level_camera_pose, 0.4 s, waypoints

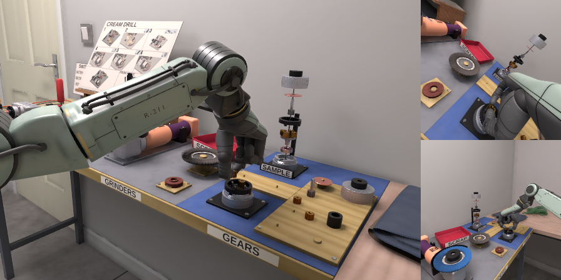R 63 273 628, 0 100 0, 52 0 85, 4, tips 23 39 129, 25 71 130, 8 53 80, -13 50 71. Base. Camera 324, 1 30 95, 100 -5 0
R516568407500600500552500585004t500500500i500500500m500500500r500500500 B500500500

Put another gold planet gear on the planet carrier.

R516569407500600500553500585000t500503499i500497499m500499501r500499500
